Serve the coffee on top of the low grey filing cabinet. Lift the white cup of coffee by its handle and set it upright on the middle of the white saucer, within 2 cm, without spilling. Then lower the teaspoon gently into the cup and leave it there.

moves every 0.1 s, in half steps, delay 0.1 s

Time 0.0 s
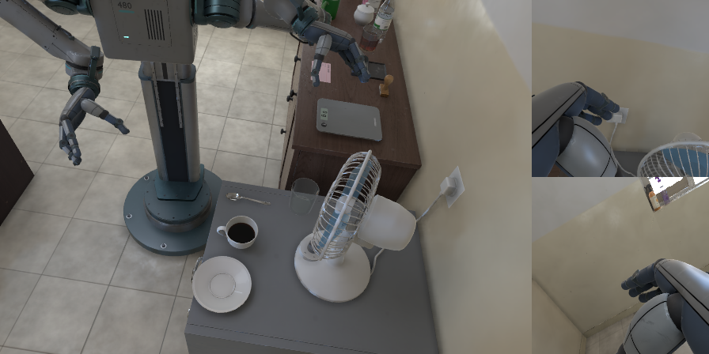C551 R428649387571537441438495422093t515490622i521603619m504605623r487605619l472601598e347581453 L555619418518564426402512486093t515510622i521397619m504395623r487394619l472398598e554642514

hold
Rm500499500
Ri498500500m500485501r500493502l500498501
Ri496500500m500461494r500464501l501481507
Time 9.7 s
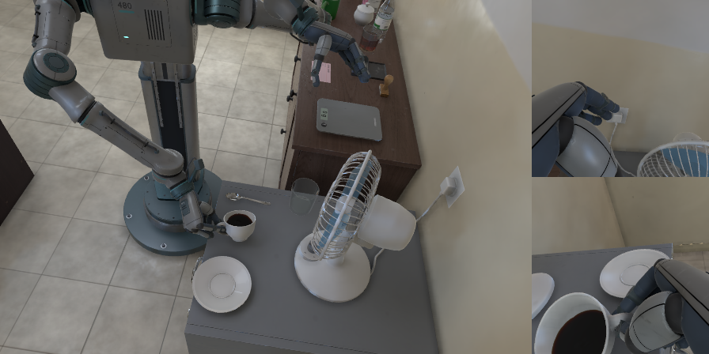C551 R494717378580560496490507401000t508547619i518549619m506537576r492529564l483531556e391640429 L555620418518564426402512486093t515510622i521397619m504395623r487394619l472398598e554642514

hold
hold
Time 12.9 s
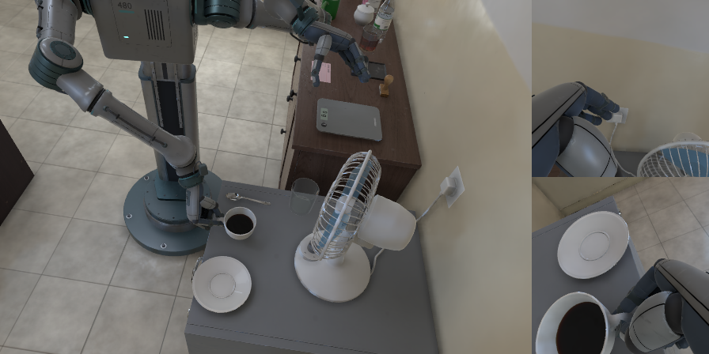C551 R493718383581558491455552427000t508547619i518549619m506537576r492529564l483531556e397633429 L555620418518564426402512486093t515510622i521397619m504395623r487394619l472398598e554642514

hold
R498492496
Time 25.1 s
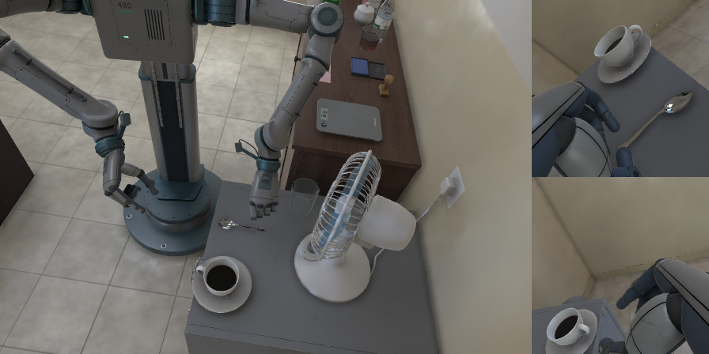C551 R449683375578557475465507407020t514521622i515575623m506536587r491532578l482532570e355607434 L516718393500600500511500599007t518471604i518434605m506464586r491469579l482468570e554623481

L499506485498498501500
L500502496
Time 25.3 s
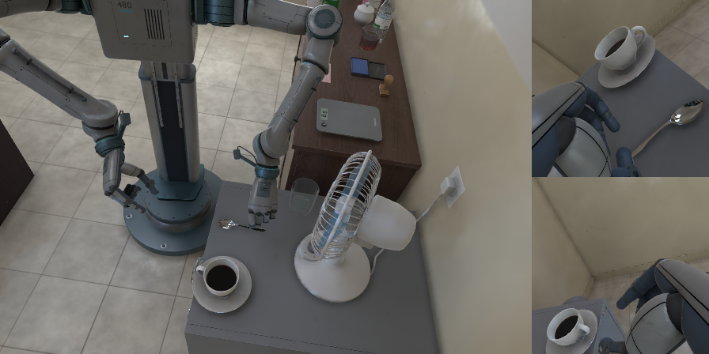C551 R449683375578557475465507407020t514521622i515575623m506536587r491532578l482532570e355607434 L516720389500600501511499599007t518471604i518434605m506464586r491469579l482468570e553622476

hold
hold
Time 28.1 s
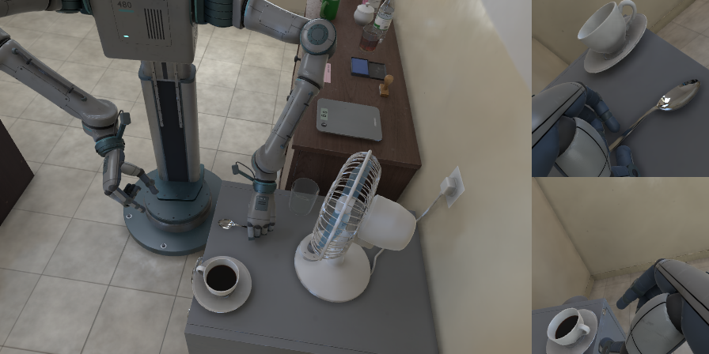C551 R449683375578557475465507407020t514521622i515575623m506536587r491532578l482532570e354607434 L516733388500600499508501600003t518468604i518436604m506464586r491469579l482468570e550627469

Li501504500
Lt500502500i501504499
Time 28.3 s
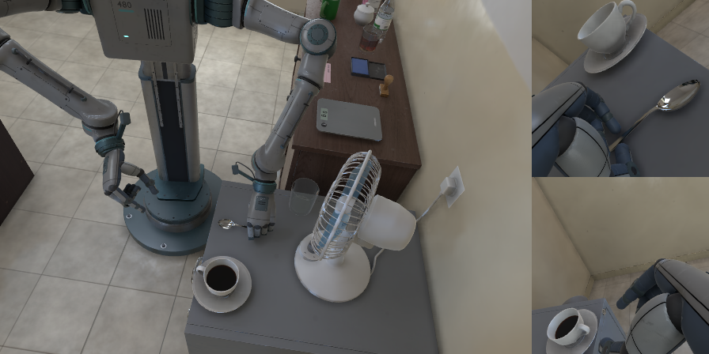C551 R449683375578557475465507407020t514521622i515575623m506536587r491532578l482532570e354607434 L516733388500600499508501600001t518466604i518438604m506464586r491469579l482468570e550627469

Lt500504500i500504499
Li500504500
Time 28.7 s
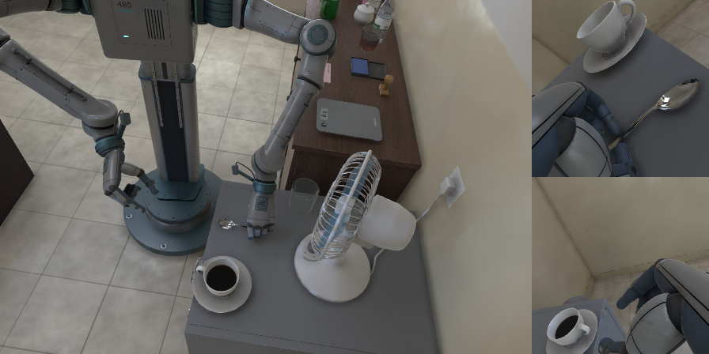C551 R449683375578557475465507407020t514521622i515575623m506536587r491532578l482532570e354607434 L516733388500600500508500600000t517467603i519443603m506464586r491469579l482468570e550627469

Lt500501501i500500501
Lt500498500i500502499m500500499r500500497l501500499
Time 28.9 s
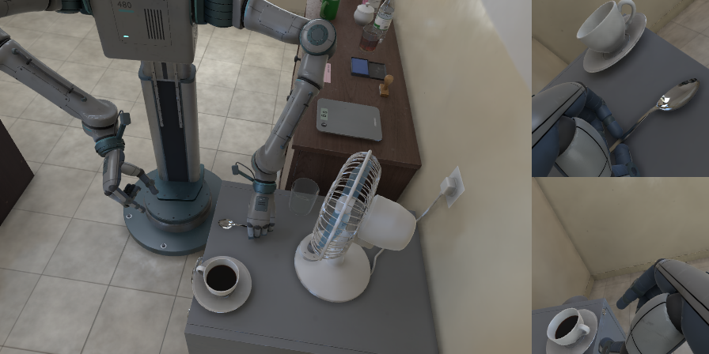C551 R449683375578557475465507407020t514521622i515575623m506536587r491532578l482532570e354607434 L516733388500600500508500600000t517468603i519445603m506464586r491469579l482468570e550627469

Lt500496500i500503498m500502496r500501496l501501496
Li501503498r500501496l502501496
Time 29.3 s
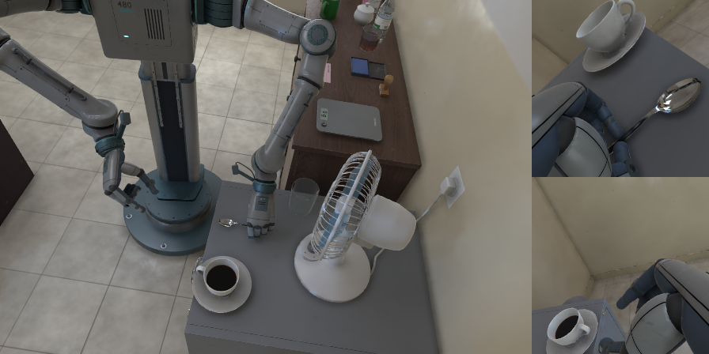C551 R449682375578557475465507407020t514521622i515575623m506536587r491532578l482532570e355607434 L516733388500600500508500600000t517465602i520446602m506465583r492470576l482468567e550627469

Lt500498500i500504499m500501496r500501496l501501496
Lm500501496r500501496l501501496
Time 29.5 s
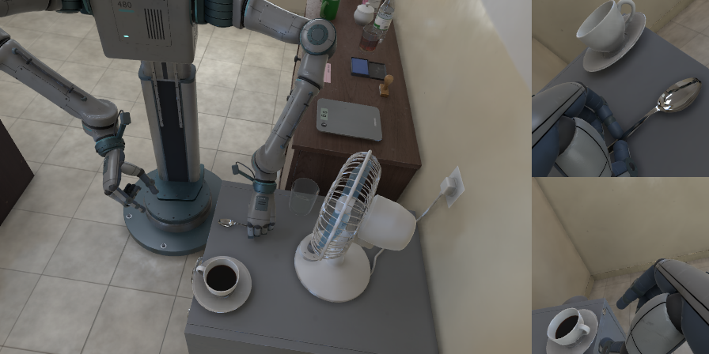C551 R449682375578557475465507407020t514521622i515575623m506536587r491532578l482532570e354607434 L516733388500600500508500600000t518464602i520446602m506466581r492470574l483469565e550627469

Lm500501496r500501496l501500497
L500502500m500501496r500501496
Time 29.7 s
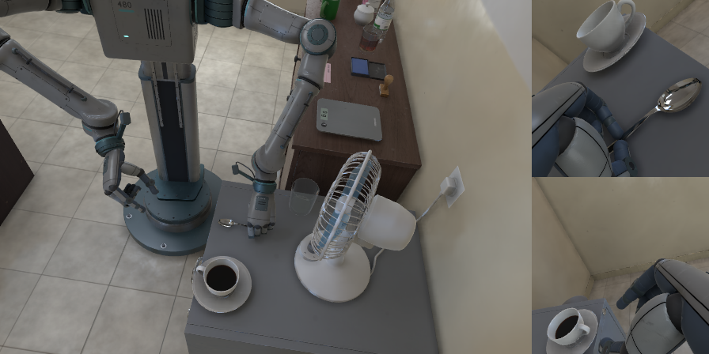C551 R449682375578557475465507407020t514521622i515575623m506536587r491532578l482532570e354607434 L516733388500600500508500600000t518463603i520446603m506467579r492471571l483470562e550627469

L500496500
L502490499t500499499m500500497r500500497l500499499
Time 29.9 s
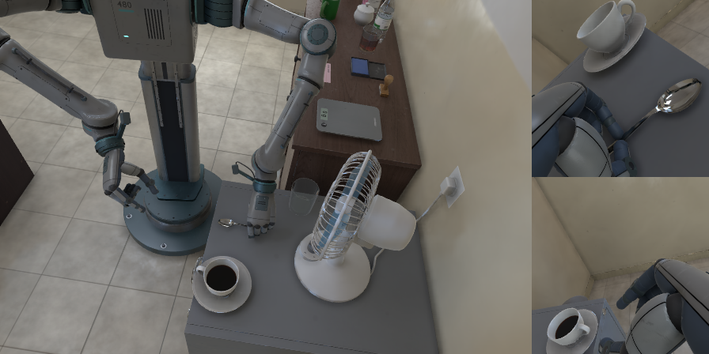C551 R449682375578557475465507407020t514521622i515575623m506536587r491532578l482532570e354607434 L516733388500600500509500600000t518463603i520447603m507468576r492471569l484470560e550627469

L500486500
L500480500t500496498i501505497m500500498r500500497
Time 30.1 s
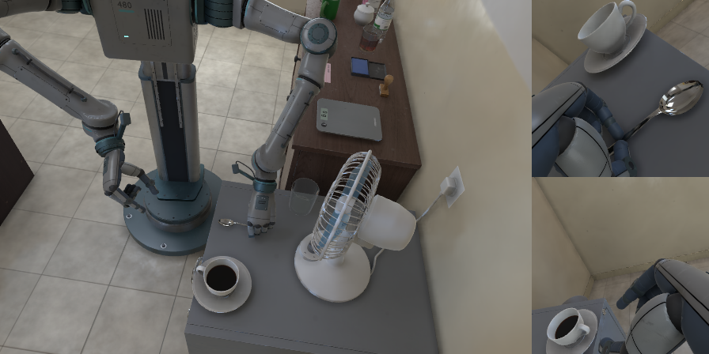C551 R449683375578557475465507407020t514521622i515575623m506536587r491532578l482532570e354607434 L516732388500600500509500600000t518463604i520447603m507468575r492471569l483469560e550626470

L500474500
L500474500
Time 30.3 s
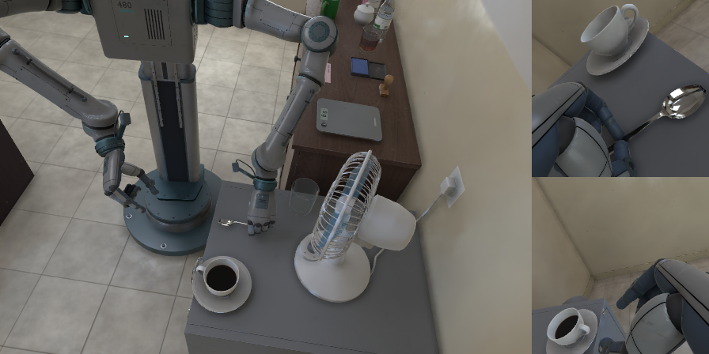C551 R449683375578557475465507407020t514521622i515575623m506536587r491532578l482532570e354607434 L516730388500600500509500600000t518463604i520448603m507468574r492471567l483469559e550625470

L500476500
L498484501
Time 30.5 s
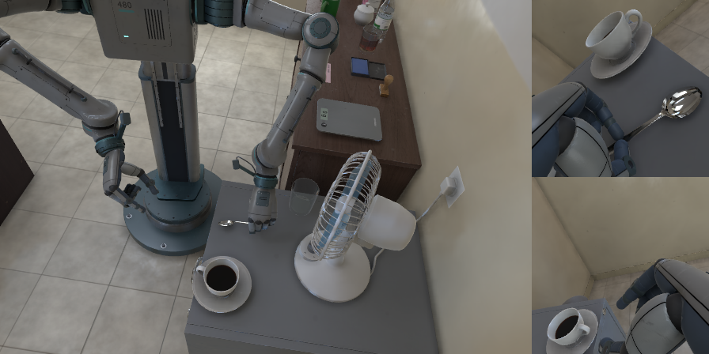C551 R449683375578557475465507407020t514521622i515575623m506536587r491532578l482532570e354607434 L516727388500600500508500600000t518462604i520448602m507468573r492471567l483469559e551624471

hold
L500498500
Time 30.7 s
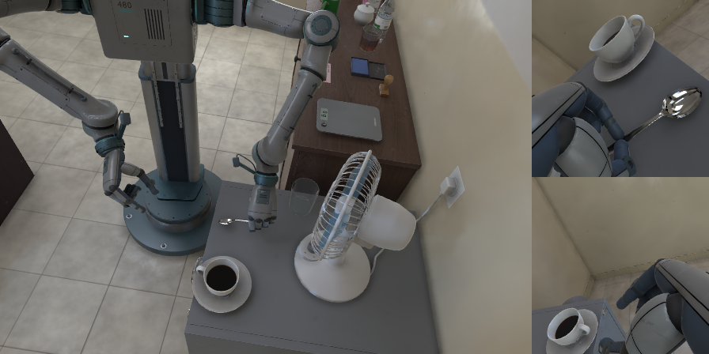C551 R449683375578557475465507407020t514521622i515575623m506536587r491532578l482532570e354607434 L516725388500600500509500600000t518462604i520448602m507468573r492471567l483469559e551623472

hold
hold
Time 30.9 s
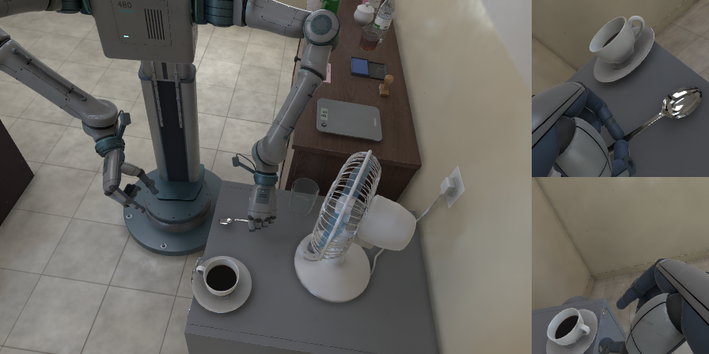C551 R449683375578557475465507407020t514521622i515575623m506536587r491532578l482532570e354607434 L516725388500600500509500600000t518462604i520448602m507468573r492471567l483469559e551623472

L500492496501498497500i501503498r500499498e501502502
L498478492500498496500
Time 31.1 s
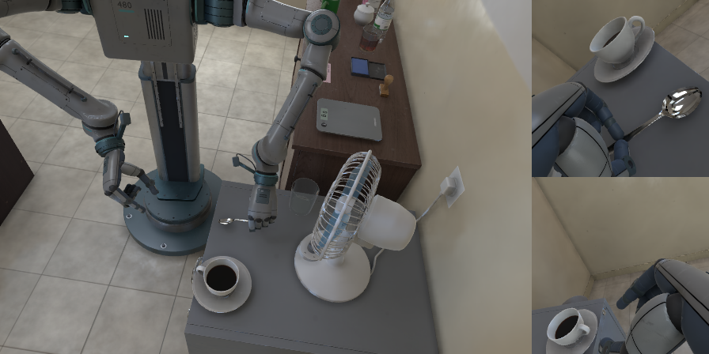C551 R449683375578557475465507407020t514521622i515575623m506536587r491532578l482532570e354607434 L516725388500600500509500600000t518462604i520448602m507468573r492471567l483469559e551623472

L498462486498498492500
L496448478499496489500
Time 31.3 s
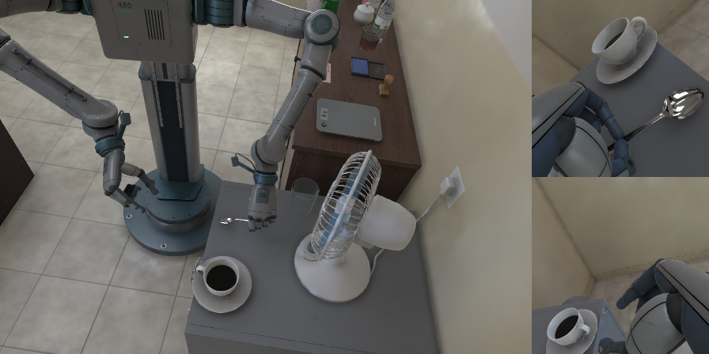C551 R450683375578557475465507407020t514521622i515575623m506536587r491532578l482532570e354607434 L516723387501600500508500600000t518462604i520448603m507468573r492471566l483469559e551623473

L494436468501496484500
L491428458501494479500
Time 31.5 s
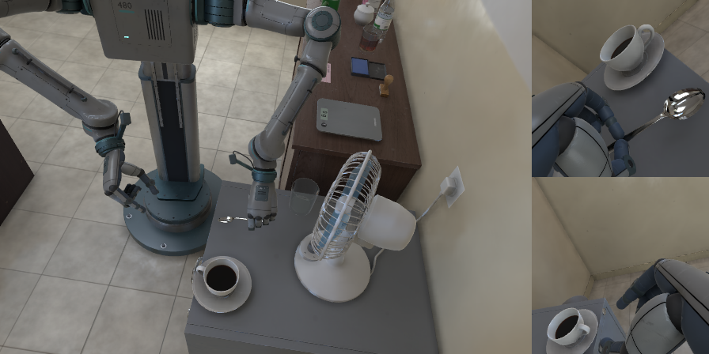C551 R450683375578557475465507407020t514521622i515575623m506536587r491532578l482532570e354607434 L516717385505600500506500600000t518462604i521448602m507468573r492471566l483469559e551620472

L491426444500494476500
L492428435501492473500
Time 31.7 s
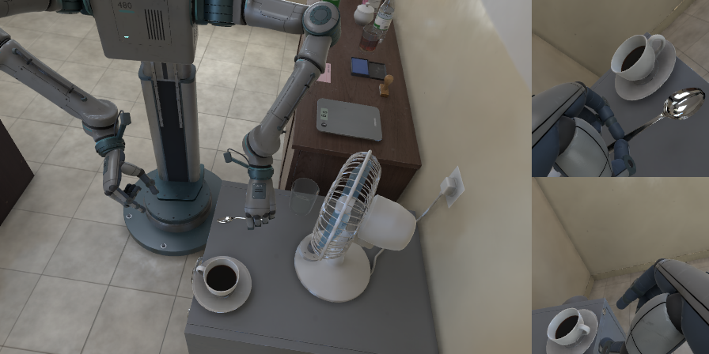C551 R450683375578557475465507407020t514521622i515575623m506536587r491532578l482532570e354607434 L515710381513599500504499600000t518462604i521448602m507468573r492471566l483469559e549616469

L490438427502492471500e443458430
L488448417503490468500
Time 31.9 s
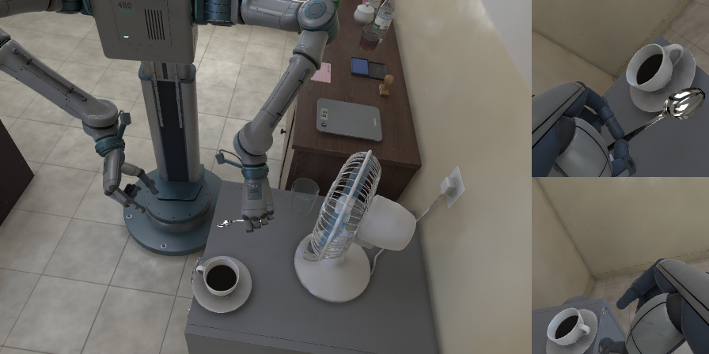C551 R450683375578557475465507407020t514521622i515575623m506536587r491532578l482532570e354607434 L515702374522597501502499600000t518462604i521448602m507468573r492471566l483469559e544610463

L488466417503490470500t500496496i500503499r499500498
L487476420502492472500
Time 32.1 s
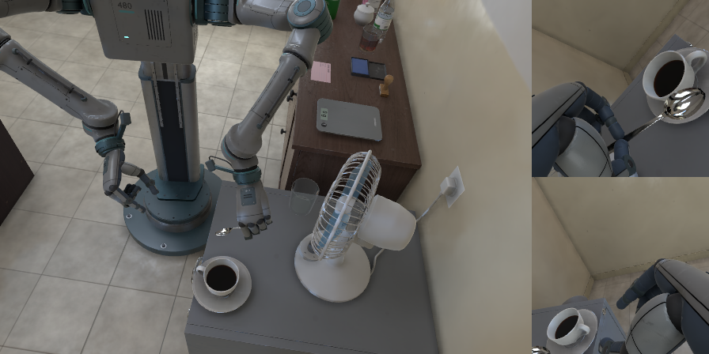C551 R450683375578557475465507407020t514521622i515575623m506536587r491532578l482532570e354607434 L514696365534594502498498600000t518462604i521448602m507468573r492471566l483469559e537607454

L491488434501494475500
L492494446501496479500
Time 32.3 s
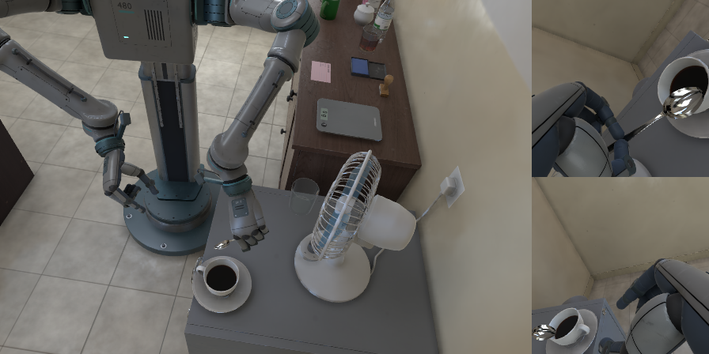C551 R449683375578557475465507407020t514521622i515575623m506536587r491532578l482532570e355607434 L513693356543590505495497600000t518462604i520448603m507468573r492471566l483469559e527605446

L496500462502496486500
L497500475500498491500
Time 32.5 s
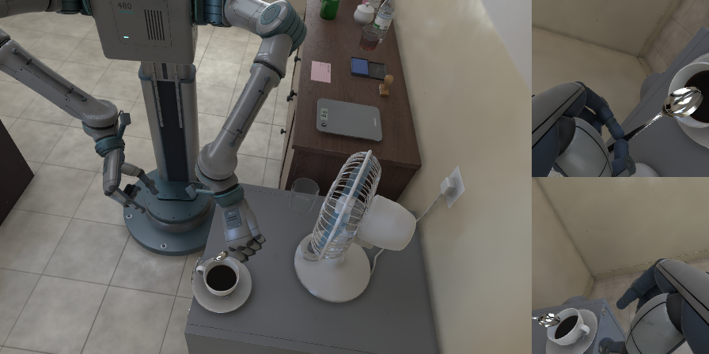C551 R449683375578557475465507407020t514521622i515575623m506536587r491532578l482532570e354607434 L512693350550586506493497600000t518462604i520448603m507468573r492471566l483469558e520606441

L499500487
hold
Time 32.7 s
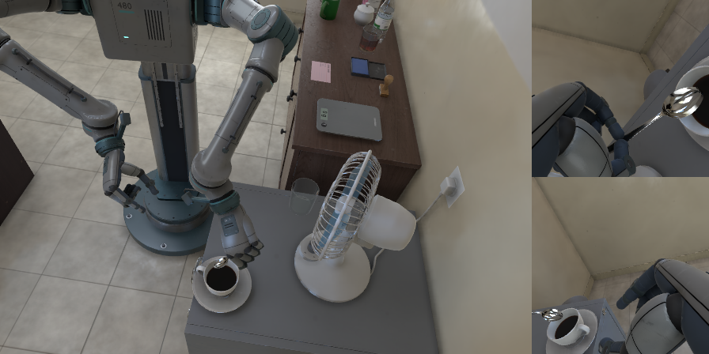C551 R449683375578557475465507407020t514521622i515575623m506536587r491532578l482532570e354607434 L512693347553584507491497600000t518462604i520448603m507468573r492471566l483469558e516607438

hold
hold
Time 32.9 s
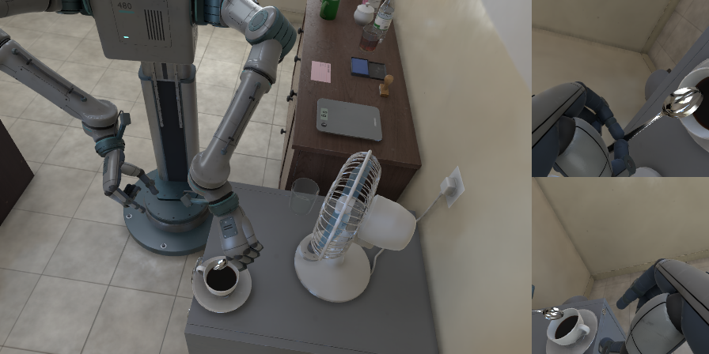C551 R449683375578557475465507407020t514521622i515575623m506536587r491532578l482532570e354607434 L512693347554584507491497600000t518462604i520448603m507468573r492471566l483469558e516608438

L500510500499498498500
L500520500499498494500
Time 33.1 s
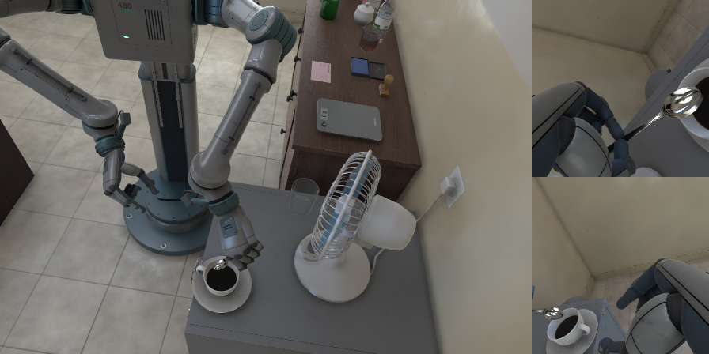C551 R449683375578557475465507407020t514521622i515575623m506536587r491532578l482532570e354607434 L512693347554584507492497600000t518462604i520448603m507468573r492471566l483469558e516608438

L500532500498498492500
L500540500498498492500
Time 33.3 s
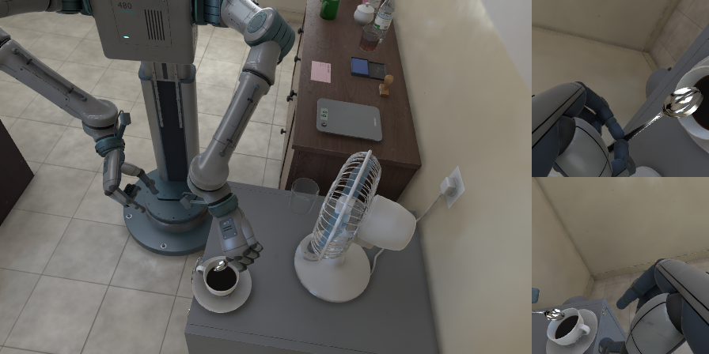C551 R449683375578557475465507407020t514521622i515575623m506536587r491532578l482532570e354607434 L512694347555583507491498600000t518462604i520448603m507468573r492471566l483469558e514609437

L498540501499498494500
L496538500
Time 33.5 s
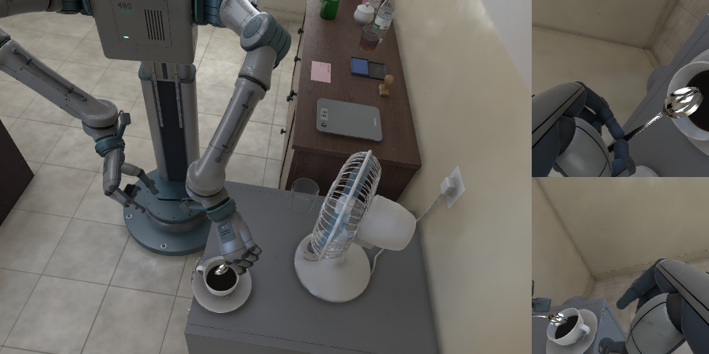C551 R449683375578557475465507407020t514521622i515575623m506536587r491532578l482532570e354607434 L512699347558581507490499599000t518462604i520448603m507468573r492471566l483469558e512611436

L496534500
L496534500
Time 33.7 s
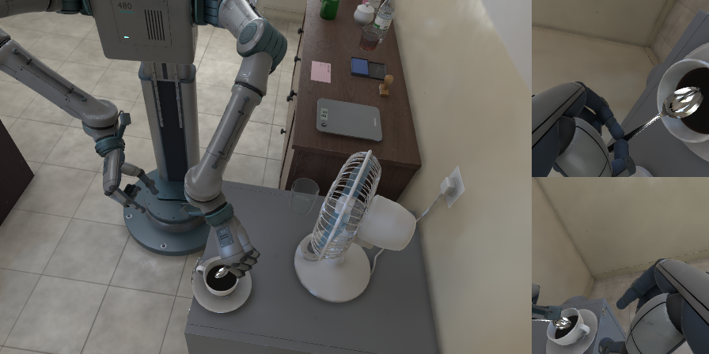C551 R449683375578557475465507407020t514521622i515575623m506536587r491532578l482532570e354607434 L512703347559580507489499599000t518462604i520448603m507468573r492471566l483469558e511613434

L496528500
L497524499
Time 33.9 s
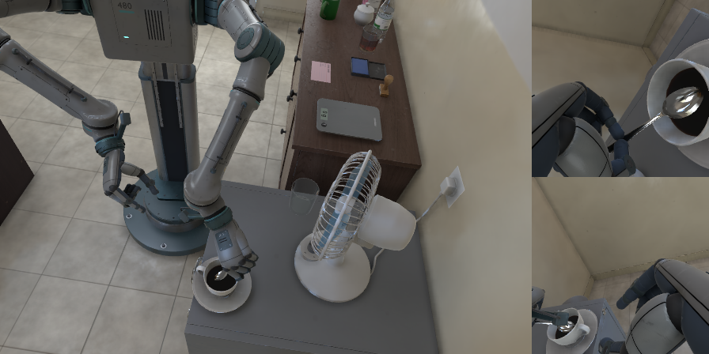C551 R449683375578557475465507407020t514521622i515575623m506536587r491532578l482532570e354607434 L511706347559580507489499599000t518462604i520448603m507468573r492471566l483469558e510616434

L497520499
L497514499
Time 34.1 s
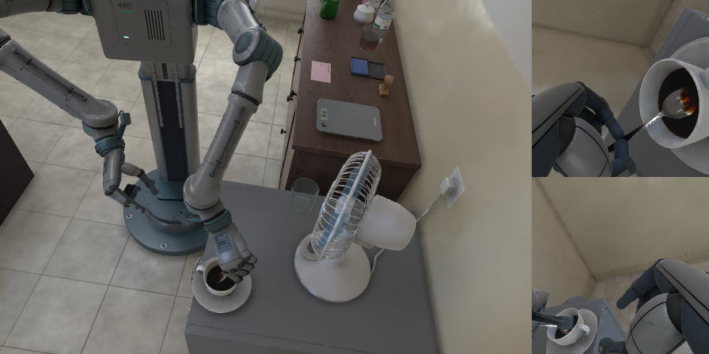C551 R449683375578557475465507407020t514521622i515575623m506536587r491532578l482532570e354607434 L511709347559580507489499599000t518462604i520448603m507468573r492471566l483469558e509618433

L498508501
hold
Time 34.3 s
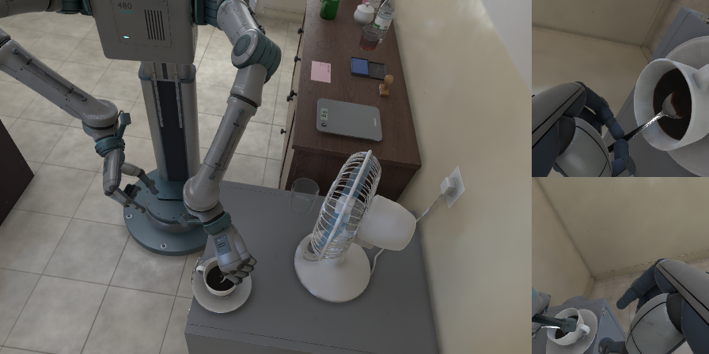C551 R449683375578557475465507407020t514521622i515575623m506536587r491532578l482532570e354607434 L511711347559580507489499599000t518462604i520448603m507468573r492471566l483469558e508619433

L500500500
hold
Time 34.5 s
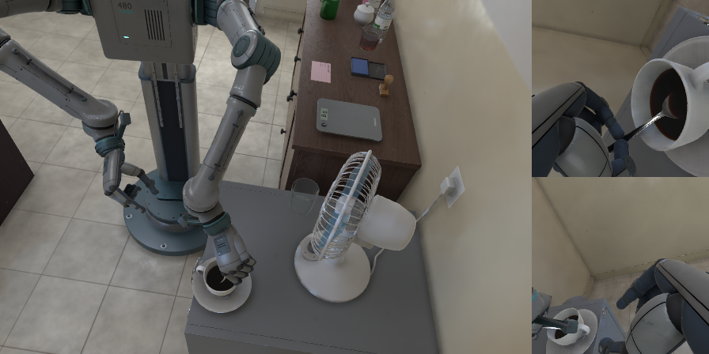C551 R449683375578557475465507407020t514521622i515575623m506536587r491532578l482532570e354607434 L511711347559580507490499599000t518462604i520448603m507468573r492471566l483469558e508619433

Lt500498498i500502499
Lt500499499i500501500r500500499l501500500
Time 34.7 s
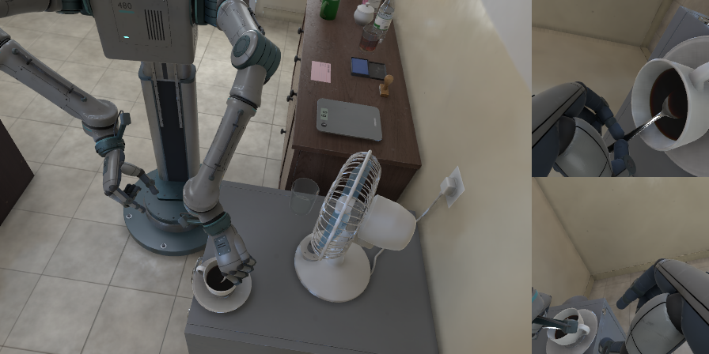C551 R449683375578557475465507407020t514521622i515575623m506536587r491532578l482532570e354607434 L511711347559580507489499599000t518462604i520448603m507468573r492471566l483469558e508619433

Lt500501500i500499500r500501500l501500500
Lt500504501i500497501r499500500l500500501
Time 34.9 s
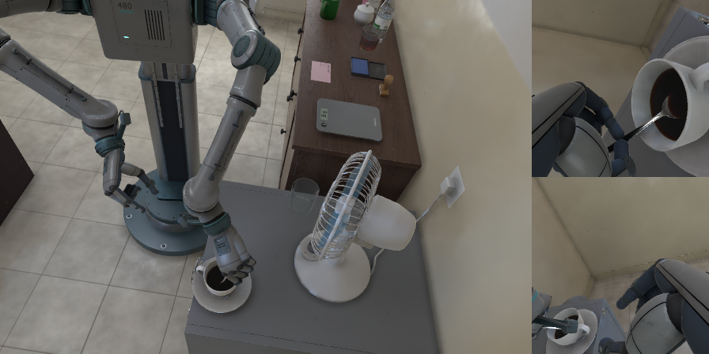C551 R449683375578557475465507407020t514521622i515575623m506536587r491532578l482532570e354607434 L511711347559580507490499599000t518462604i520447603m507468573r492471566l483469558e508619433

Lt500506500i500495501r500499500l500500501
Lt500511500i498487502m500499506r500499504l500501504
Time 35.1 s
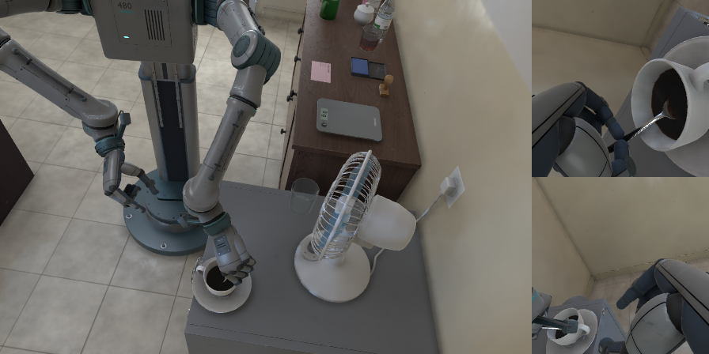C551 R449683375578557475465507407020t514521622i515575623m506536587r491532578l482532570e354607434 L511711347559580507490499599000t518463605i520446603m507468573r492471566l483469558e508619433

Lt500505499i498489501m500498509r500499505l500500504
Lm500498510r500499505l500499509
